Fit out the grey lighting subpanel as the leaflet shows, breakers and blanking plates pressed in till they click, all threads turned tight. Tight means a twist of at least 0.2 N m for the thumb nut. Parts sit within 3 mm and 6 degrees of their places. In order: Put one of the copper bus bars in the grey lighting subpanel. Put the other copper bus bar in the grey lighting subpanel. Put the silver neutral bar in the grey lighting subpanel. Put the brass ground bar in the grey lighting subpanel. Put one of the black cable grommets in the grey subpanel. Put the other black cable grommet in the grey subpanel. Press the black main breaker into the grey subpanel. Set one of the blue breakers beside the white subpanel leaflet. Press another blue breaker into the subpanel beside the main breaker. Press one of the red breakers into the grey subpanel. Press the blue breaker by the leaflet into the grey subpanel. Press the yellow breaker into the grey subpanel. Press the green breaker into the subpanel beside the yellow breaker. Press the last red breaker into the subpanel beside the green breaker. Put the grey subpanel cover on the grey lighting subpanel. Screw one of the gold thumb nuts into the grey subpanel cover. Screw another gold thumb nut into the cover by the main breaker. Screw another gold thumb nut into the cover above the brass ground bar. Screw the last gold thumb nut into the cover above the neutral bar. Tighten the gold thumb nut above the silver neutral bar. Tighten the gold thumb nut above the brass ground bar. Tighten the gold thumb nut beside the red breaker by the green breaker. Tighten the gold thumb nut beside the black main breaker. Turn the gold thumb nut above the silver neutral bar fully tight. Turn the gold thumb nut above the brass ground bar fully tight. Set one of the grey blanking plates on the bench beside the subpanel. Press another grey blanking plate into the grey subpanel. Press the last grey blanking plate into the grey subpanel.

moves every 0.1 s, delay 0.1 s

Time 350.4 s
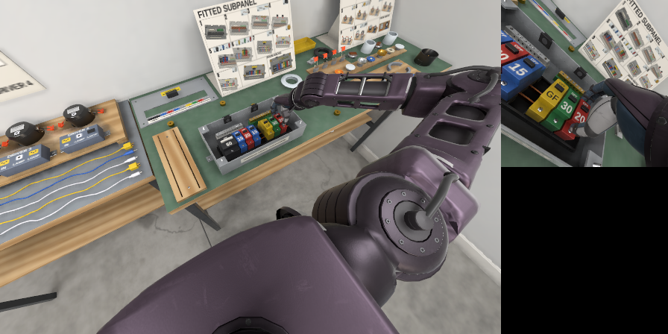C562 R523612360501600501451500587041t513511605i520565605m506565605r492536547l482535542e589548305

Rt500495500i500505500m500505500
Rt500491500i500511500m500511500r500500501l500499503
Rt500493500i500508500m500508500r500498505l500499502
Rt500496500r500499504l501498505
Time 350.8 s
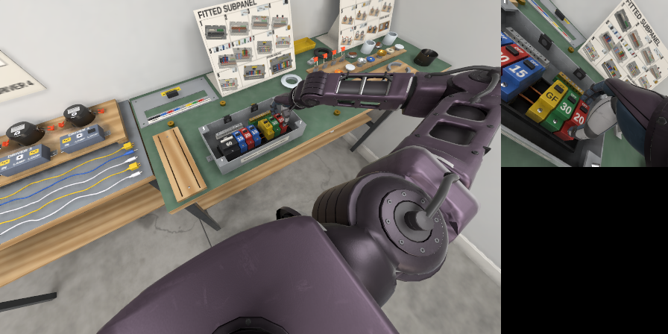C562 R523612361501600501451500587058t513504605i520574606m506574605r492535549l482535544e589548305

Rr500497504l500499502
Rt500501500r500498503l501498503
R499498499r500499503l500499502
R499488500
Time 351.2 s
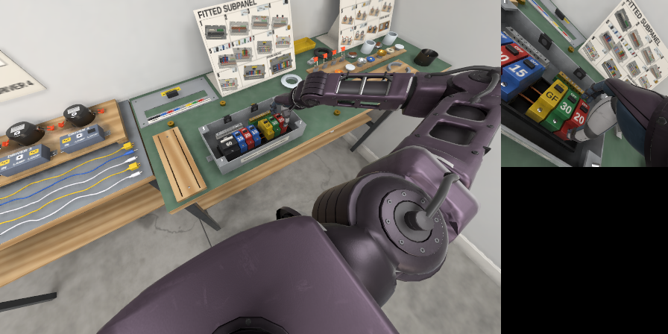C562 R523611360501600501451500587059t512503605i520575605m506575605r492533553l482532548e589548305

R499475500l500500502
R499467499r500501501
R499466498
R499477499
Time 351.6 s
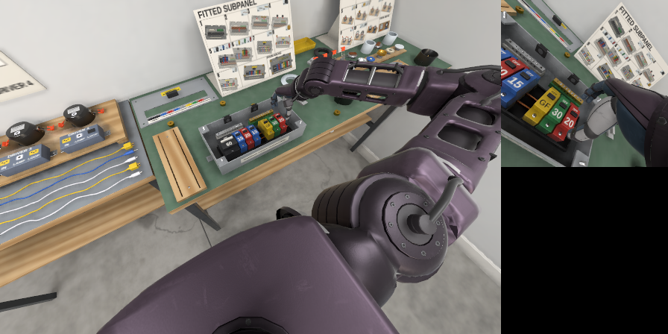C562 R523600361501600501451500587059t512504605i520575605m506575605r492534555l482532550e591547303

hold
hold
hold
hold
hold
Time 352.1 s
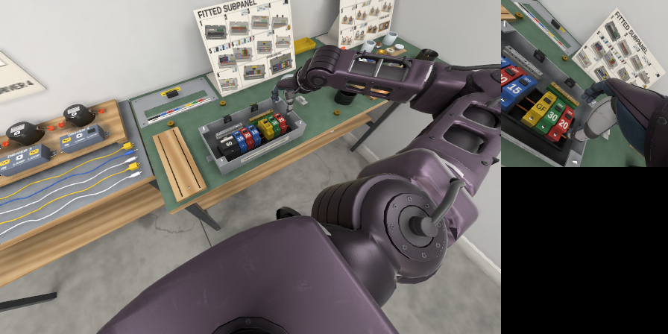C562 R523598361501600501451500587059t512504605i520575605m506575605r492534555l482532550e591547303

Rt500497500i499504500m499502500r500499505l500500501
Rt500492500i499509500m499507501r499501521l501497510
Rt500488499i498513499m498512500r497522543l499509533
Rt500489498i498508499m498512500r497549542l495536540
Ri499505499r499550526l493556526
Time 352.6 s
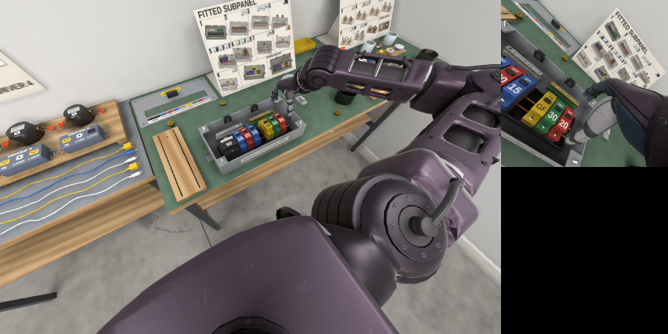C562 R523598361501600501451500587081t512493604i518587605m504585605r490550597l482539581e591547303

Rt500496499m499504500r500538506l494548506
Rr501515499l499522496
Rm500501500r500508499l500508496
Rl500504498
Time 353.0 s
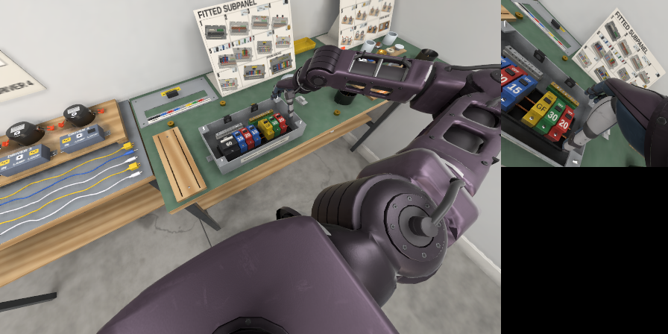C562 R523598361501600501451500587081t512489603i518589604m503589605r490588603l477583589e591547303

R499501499t500517502i500489501m500488500r500490499l500491503
R499503499i500488501r500489500
R499503499t500515501i500488500m500489500r500489500l501491504
R499502500t500509500i500490500m500489500r500488500l500489501
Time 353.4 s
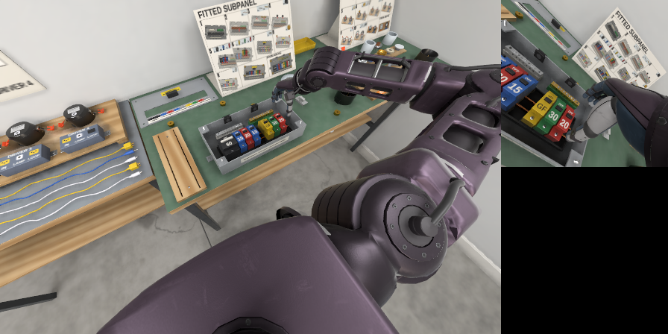C562 R523599360501600501451500587060t512505605i518577605m503578605r490578602l477575591e591547303

Rt500509500i500489500m500488500r500489500l500487500
Rt500512500i500488500m500488500r500489500
Ri500489500m500488500r500488500l500497500
Rt500501500i500499500m500499500r500493500l500499500
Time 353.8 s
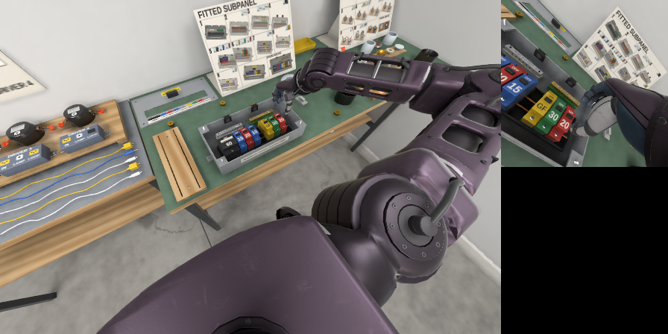C562 R523599361501600501451500587036t512516605i518563605m503564606r490565603l477563592e591547304

Rt500502500i500497500m500496500r500497500l500498500 B500500502
Rt501506498i500496499m500498499r500498500 B501500509
Rt501517496i500490498m500494498 B502499521
Rt500503500i500498500m500499500 B504499534
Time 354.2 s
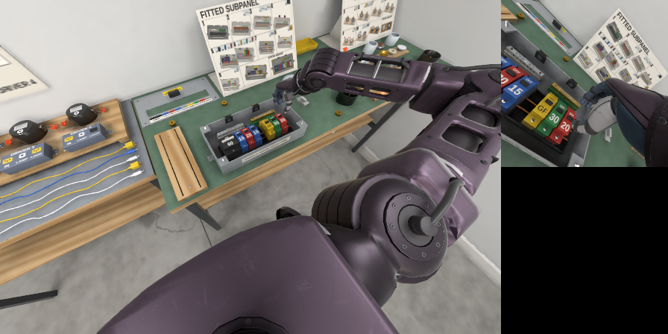C562 R523599361501600501451500587025t513522604i518558605m503560605r490560603l477561592e591547304

Rt500508499i500496500m500497500 B505499544
Rt499493502i500503501m500499501 B506498554
Rm500499500 B507498563
Rt500494501 B508498570
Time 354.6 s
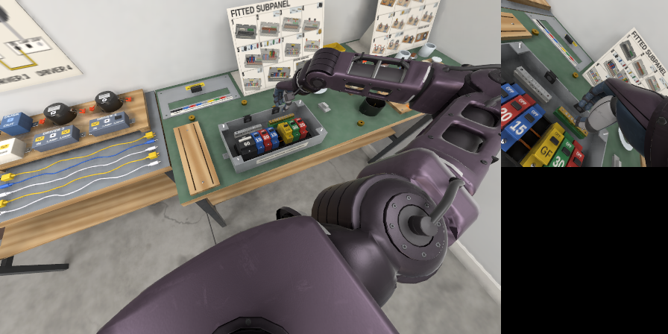C562 R523599361501600501451500587023t512523604i518558605m503558605r490560603l477561592e591547304

Ri500501500 B508498575
B509498579
B509498581
B509498582
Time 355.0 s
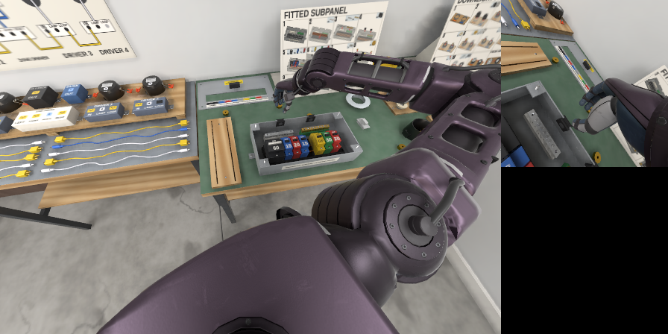C562 R523599361501600501451500587026t513520605i518559605m503559605r490560603l477561592e591547304

B509498580
B508498574
B507498569
B507498562
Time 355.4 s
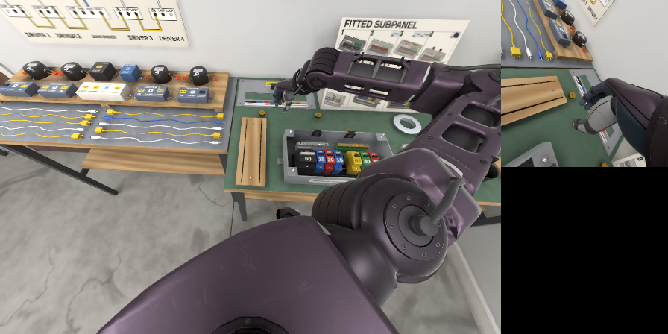C562 R523599360501600501451500587026t513520605i518559605m503559605r490560603l477561592e591547303

R500499498 B506498553
B505498544
B503499532
B502499521
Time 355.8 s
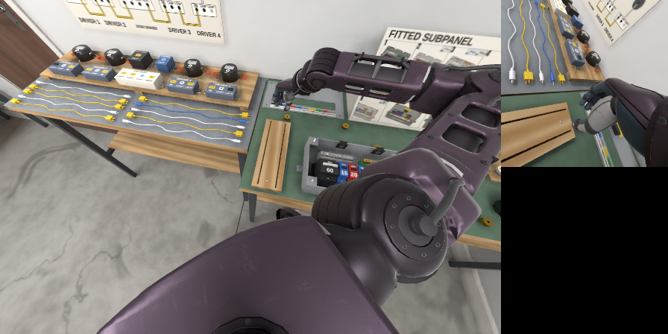C562 R523599360501600501451500587026t513520605i518559605m503559605r490560603l477561592e591547303

hold
hold
hold
R509502511500505500500 B500500501
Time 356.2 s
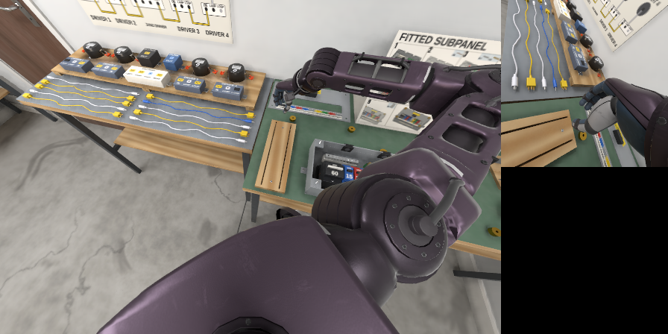C562 R523599361501600501451500587026t513520605i518559605m503559605r490560603l477561592e591547303

R520506525500511500500
R531509539500517500500
R536510545500520500500
R540510549500521500500
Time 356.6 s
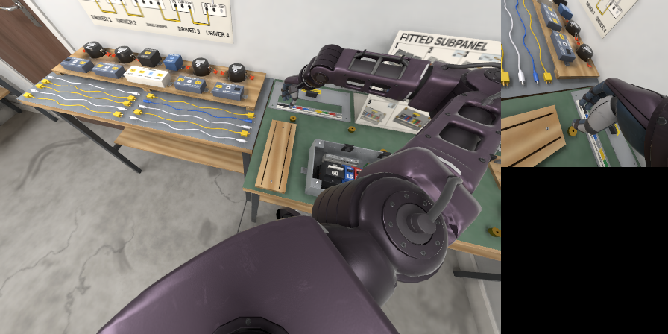C562 R535602374501600500470500595026t513520605i518559605m503559605r490560603l477561592e589547305

R540510549501521500500
R540510549501522500500
R540510549501522500500
R540510549501522500500
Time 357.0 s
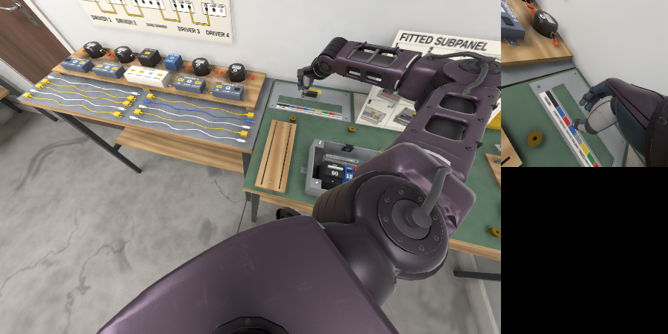C562 R551607394500600499499501600026t513520605i518559605m503559605r490560603l477561592e583547312

R539511547501521499500e467501529
R533516540501518499500e463506529
R524520530501514499500e464512524
R513521516
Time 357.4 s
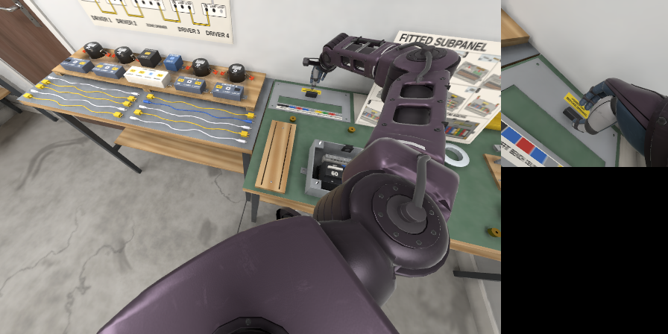C562 R565613410500600499523501597026t513520605i518559605m503559605r490560603l477561592e570549323

R505517506
R500509500
R499503498501501500500
hold
